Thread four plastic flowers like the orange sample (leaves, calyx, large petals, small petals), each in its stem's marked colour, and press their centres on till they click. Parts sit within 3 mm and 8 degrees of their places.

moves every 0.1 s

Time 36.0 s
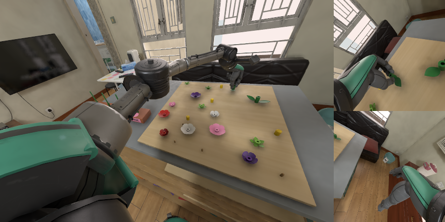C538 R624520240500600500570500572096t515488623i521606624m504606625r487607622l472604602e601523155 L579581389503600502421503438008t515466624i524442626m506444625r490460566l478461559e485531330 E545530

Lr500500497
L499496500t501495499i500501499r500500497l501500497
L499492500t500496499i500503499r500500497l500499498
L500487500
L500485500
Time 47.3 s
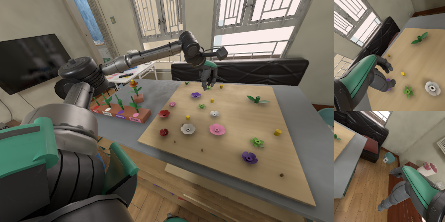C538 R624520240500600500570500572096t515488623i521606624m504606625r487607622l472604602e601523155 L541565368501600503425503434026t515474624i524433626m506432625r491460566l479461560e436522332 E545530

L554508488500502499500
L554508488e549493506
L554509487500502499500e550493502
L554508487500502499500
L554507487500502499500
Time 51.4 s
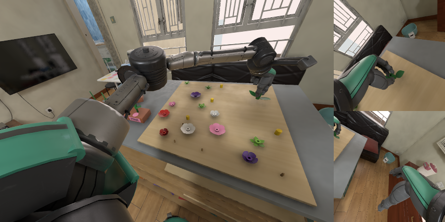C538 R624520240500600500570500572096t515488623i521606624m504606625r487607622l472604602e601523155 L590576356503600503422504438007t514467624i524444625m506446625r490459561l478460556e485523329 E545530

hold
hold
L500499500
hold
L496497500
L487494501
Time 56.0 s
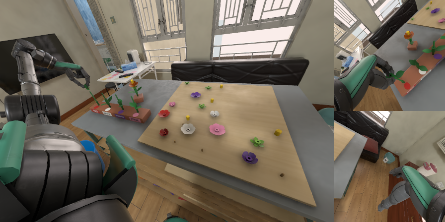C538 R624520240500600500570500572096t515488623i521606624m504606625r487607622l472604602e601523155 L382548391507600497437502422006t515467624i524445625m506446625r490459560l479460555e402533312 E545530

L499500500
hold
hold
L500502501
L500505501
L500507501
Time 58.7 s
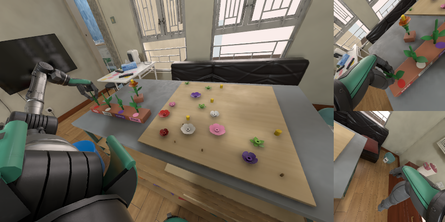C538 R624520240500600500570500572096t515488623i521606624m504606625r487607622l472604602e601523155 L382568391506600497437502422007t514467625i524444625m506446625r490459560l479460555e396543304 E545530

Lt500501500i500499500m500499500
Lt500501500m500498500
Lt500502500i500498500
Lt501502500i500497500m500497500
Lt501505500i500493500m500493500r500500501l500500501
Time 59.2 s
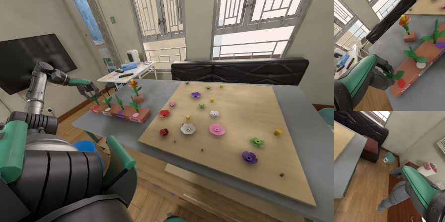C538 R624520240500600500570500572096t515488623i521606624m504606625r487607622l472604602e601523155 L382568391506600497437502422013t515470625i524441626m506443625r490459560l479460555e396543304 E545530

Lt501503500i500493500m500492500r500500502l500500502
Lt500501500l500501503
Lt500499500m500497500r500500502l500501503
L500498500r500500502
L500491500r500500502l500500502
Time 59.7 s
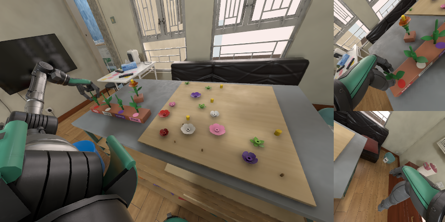C538 R624520240500600500570500572096t515488623i521606624m504606625r487607622l472604602e601523155 L382568391506600497437502422022t515472625i524435626m506435625r490459564l478461558e396543304 E545530

L500482500r500500502
L500471500
L501464500r500501501
L507469502r500501501
L514479506m500499500
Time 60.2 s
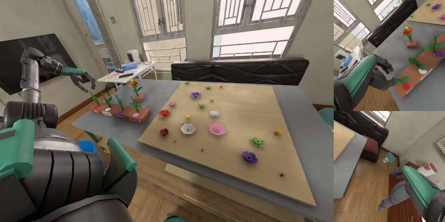C538 R624520240500600500570500572096t515488623i521606624m504606625r487607622l472604602e601523155 L384553392506600497437502422022t515472625i524435626m506435625r490460566l478461560e399537309 E545530

L526488511
L537493516501500500500e502504502
Re502503502 L545497519e503505503
L549498521501500500500
L552495522
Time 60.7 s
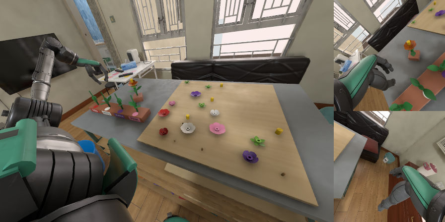C538 R623519240500600500570500572096t515488623i521606624m504606625r487607622l472604602e601523155 L404549400505600498437502422022t515472625i524435626m506434625r490460566l478461560e400536310 E545530

L552497521502500499500
L552497520
L552497519
L553496519501499500500
L553497518502499500500
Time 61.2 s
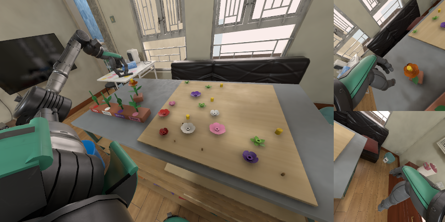C538 R623519240500600500570500572096t515488623i521606624m504606625r487607622l472604602e601523156 L429548410506600500437503422022t515472625i524435626m506434625r490460566l478461560e406533316 E545530

L553498516
L553500515502500500500e516490513
L553504514e517490512
L553507513e518491512
L552515512501500500500e518495513
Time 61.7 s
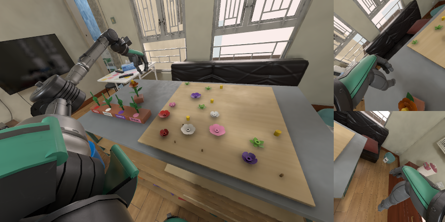C538 R624521241500600500570500572096t515488623i521606624m504606625r487607622l472604602e601524155 L460552419505600502438505422022t515472625i524435626m506434625r490460566l478461560e416530324 E545530

L551518511502500500500e518496511
L550521510e518497511
L550520508502500499500e520497512
L551520508e524498512
L551520507
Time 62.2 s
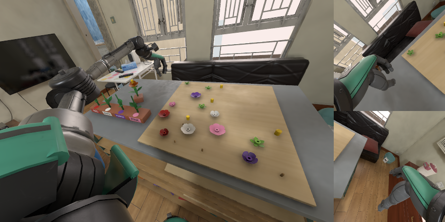C538 R624520240500600500570500572096t515488623i521606624m504606625r487607622l472604602e601523155 L486562423506600504438507422022t515472625i524435626m506434625r490460566l478461560e426527329 E545530

L551520507501499500500
L551520506502499500500
L551520505
L550520505
L544518505501500500500
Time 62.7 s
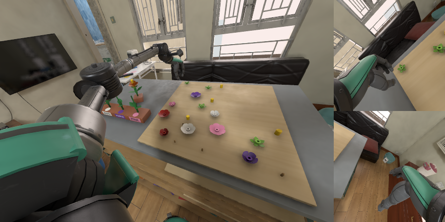C538 R624520240500600500570500572096t515488623i521606624m504606625r487607622l472604602e601523155 L513573426505600505438507422022t515472625i524435626m506434625r490460566l478461560e445528335 E545530

L536516504
L523513502
L513511501
L504506500501500499500
L501502500
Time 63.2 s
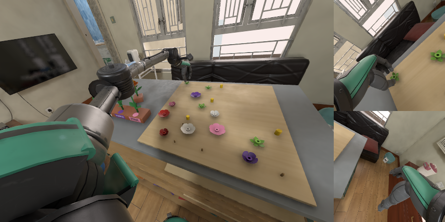C538 R624520240500600500570500572096t515488623i521606624m504606625r487607622l472604602e601523155 L522578426506600506438508422022t515472625i524435626m506434625r490460566l478461560e455531336 E545530

L499499500501500500500
hold
hold
L499504501
L497509501
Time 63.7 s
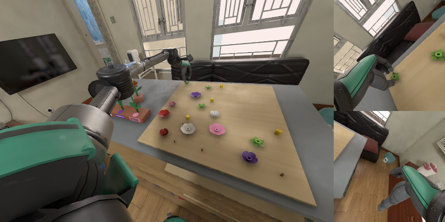C538 R624520240500600500570500572096t515488623i521606624m504606625r487607622l472604602e601523155 L521579427505600507438509422022t515472625i524435626m506434625r490460566l478461560e455531336 E545530

L498512501
L499511500
L500509500
L499505500e501499500
L500503500
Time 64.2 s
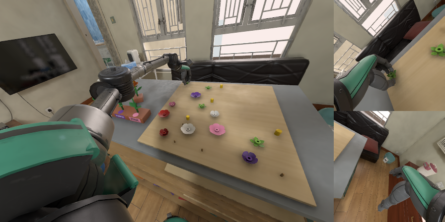C538 R624520240500600500570500572096t515488623i521606624m504606625r487607622l472604602e601524155 L521584427505600507438509422022t515472625i524435626m506434625r490460566l478461560e455533336 E545530

hold
hold
hold
Lt500493500i499506500m500505500
hold
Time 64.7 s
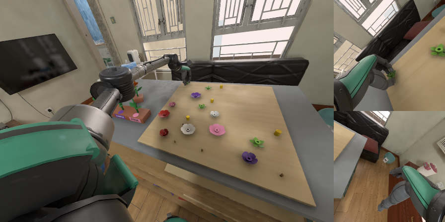C538 R624520240500600500570500572096t515488623i521606624m504606625r487607622l472604602e601523155 L521585427505600507438509422017t515469625i524438626m506437625r490460566l478461560e455533336 E545530

Lt500493499i500507499m500505500
Lt500496499i500503499m500501500
Lt500493498i499503499m500502499r500500498l501500498
Lt501493498r500500497
L499498500l500500497
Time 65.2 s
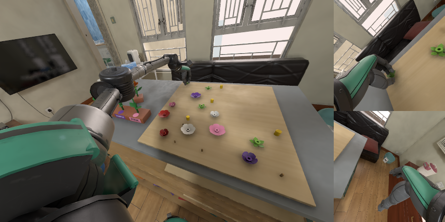C538 R624520241500600500570500572096t515488623i521606624m504606625r487607622l472604602e601523155 L521585427505600507438509422014t515467625i524439626m506437626r490460564l479461558e455533336 E545530

L499495500r500500497
L500490500
L500485499i500504499r500499498l500499498
L500486499
L500492500
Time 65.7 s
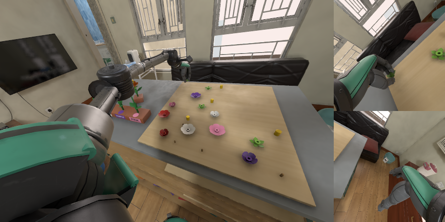C538 R624520241500600500570500572096t515488623i521606624m504606625r487607622l472604602e601523155 L521579427505600507438509422014t515467625i524439626m506437626r490459561l478460555e455531336 E545530

L500498500
hold
hold
L494495494500502499500
L487491487501504498500
L477487479502506497500
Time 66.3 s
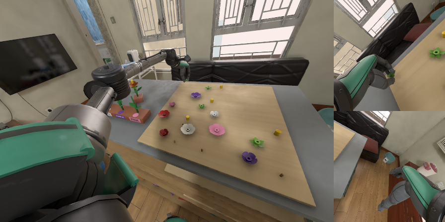C538 R624520241500600500570500572096t515488623i521606624m504606625r487607622l472604602e601523155 L519578425507599508436510424014t515467625i524439626m506437626r490459561l478460555e449531336 E545530

L470487472502508496500
L464485467502510495500
L461484464503511495500
L460484462503511495500
L460484462503511495500
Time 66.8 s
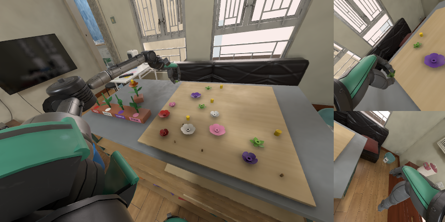C538 R624520241500600500570500572096t515488623i521606624m504606625r487607622l472604602e601523155 L503571411515598511427519434014t515467625i524439626m506437626r490459561l478460555e419533326 E545530

L460484462502511495500
L460485463502511495500e460511465
Re502502502 L460485463502511495500e465515464
L460485463502512495500e469517463
L460483463503512495500e473516463
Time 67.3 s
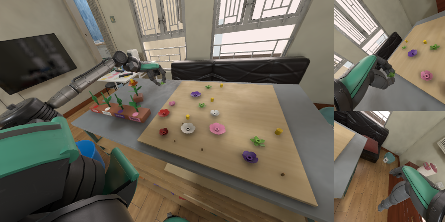C538 R623519240500600500570500572096t515488623i521606624m504606625r487607622l472604602e601523155 L481561389527595513417530452014t515467625i524439626m506437626r490459561l478460555e398538307 E545530

L459485463503511495500e479518463
L460485463502511495500e483518466
L460485463502512495500e487519468
L460485464502512495500
L461486465502511495500
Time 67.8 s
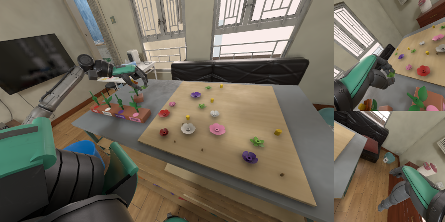C538 R624520240500600500570500572096t515488623i521606624m504606625r487607622l472604602e601523155 L461554371538592512413540471014t515467625i524439626m506437626r490459561l478460555e389548289 E545530

L466488469502510496500
L471492474502509496500
L480499482501506497500
L488505490
L495505496500502500500
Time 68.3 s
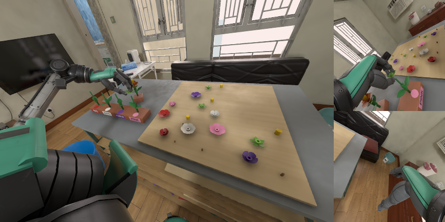C538 R624520240500600500570500572096t515488623i521606624m504606625r487607622l472604602e601523156 L448551359545589510413546483014t515467625i524439626m506437626r490459561l478460555e387554279 E545530

Lt501495499m500503498
hold
L500500500499500500500
hold
hold
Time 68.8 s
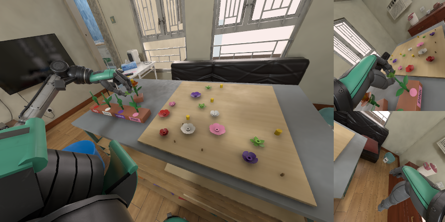C538 R624520240500600500570500572096t515488623i521606624m504606625r487607622l472604602e601523155 L448552359545589509413546483014t515468625i524439626m506438625r490459561l478460555e387554279 E545530

L501502501
L502504501
L502504501
hold
hold
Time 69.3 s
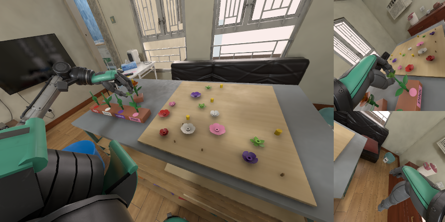C538 R624520240500600500570500572096t515488623i521606624m504606625r487607622l472604602e601523155 L448553359545589509413546483014t515468625i524439626m506438625r490459561l478460555e387554279 E545530

hold
L500501501497500502500
L501502502494500504500
L501503502494500504500
L500503501
L500503500
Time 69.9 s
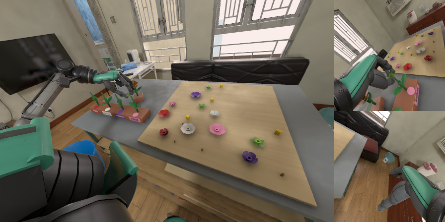C538 R624520240500600500570500572096t515488623i521606624m504606625r487607622l472604602e601523155 L448554359541591503411541480014t515468625i524439626m506438625r490459561l478460555e387551282 E545530

L500504500
L500506500
L500508500e501506498
L500511500
L500514500
